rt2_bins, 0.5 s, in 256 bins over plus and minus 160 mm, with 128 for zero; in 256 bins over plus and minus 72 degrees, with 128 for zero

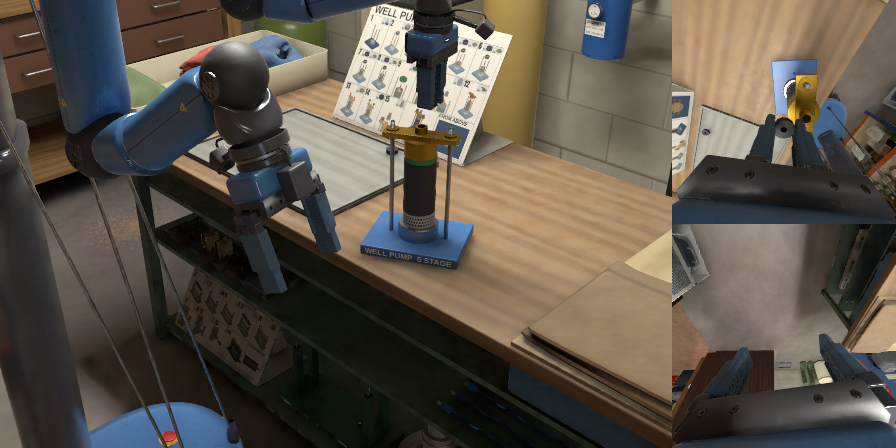R 293 -495 288, 24 -27 -93, 75 66 0, 94. L 616 -7 276, 0 0 -100, -73 -69 0, 26. Base. Camera 155 -1302 794, 19 85 -49, 97 -23 -2

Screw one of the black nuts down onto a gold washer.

0 128 128 128 128 128 128 0 142 88 117 128 128 129 202 128 128 128
